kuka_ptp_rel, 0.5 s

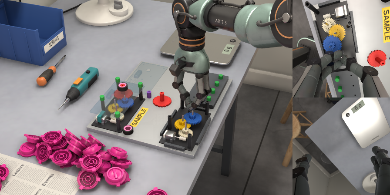R joints 57 -20 19 -11 -77 -70, 622 -18 216, 0 0 -100, 0 100 0, 126, tips 0 -75 146, 12 74 147, -12 74 147. L joints -16 18 94 13 -83 -160, 295 353 57, -9 7 -99, 95 31 -7, 0, tips 0 7 145, 12 -6 147, -12 -5 146. Torso joints 889. Base. Camera -415 923 735, 69 -43 -59, -55 -83 -4

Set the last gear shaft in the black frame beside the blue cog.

R: PTP_REL {A1 -0.03, A2 0.00, A3 0.06, A4 -0.01, A5 -0.03, A6 -0.01}
L: GRIP(8.1)
L: SET_thumb({thumb_x 0.0, thumb_y 8.8, thumb_z 0.7})
L: SET_index({index_x 0.0, index_y -9.7, index_z 1.2})
L: SET_middle({middle_x 0.0, middle_y -7.9, middle_z 0.5})
